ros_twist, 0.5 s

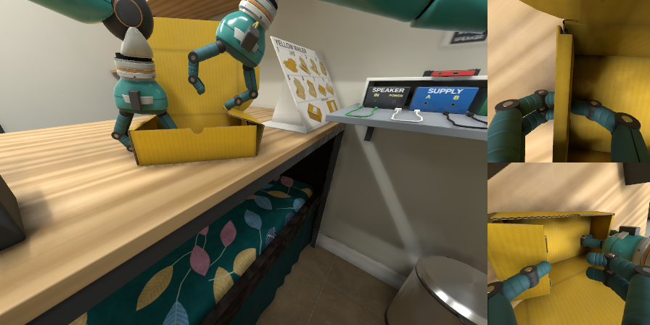R 566 5 950, 12 51 -85, -16 86 49, 47, tips 0 -33 133, 12 31 132, -12 31 132. L 571 150 843, 14 11 -98, 9 -99 -9, 4, tips 0 10 127, 12 -12 129, -12 -12 129. Base. Head -7 25. Camera 191 -11 979, 90 -11 -42, -12 -99 0

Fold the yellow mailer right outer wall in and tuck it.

right_twist: {linear: {x: 0.012, y: -0.132, z: 0.031}, angular: {x: 0.17, y: -0.02, z: 0.04}}
right_gripper: {position: 0.023}
right_thumb: {thumb_x: 0.000, thumb_y: 0.014, thumb_z: -0.001}
right_index: {index_x: 0.000, index_y: -0.015, index_z: -0.004}
right_middle: {middle_x: 0.000, middle_y: -0.015, middle_z: -0.004}
left_twist: {linear: {x: 0.000, y: 0.000, z: 0.000}, angular: {x: 0.00, y: 0.00, z: 0.00}}
left_gripper: {position: 0.000}
left_thumb: {thumb_x: 0.000, thumb_y: 0.000, thumb_z: 0.000}
left_index: {index_x: 0.000, index_y: 0.000, index_z: 0.000}
left_middle: {middle_x: 0.000, middle_y: 0.000, middle_z: 0.000}
cmd_vel: {linear: {x: 0.000, y: 0.000}, angular: {z: 0.000}}
head: {pan: 0.00, tilt: 0.00}
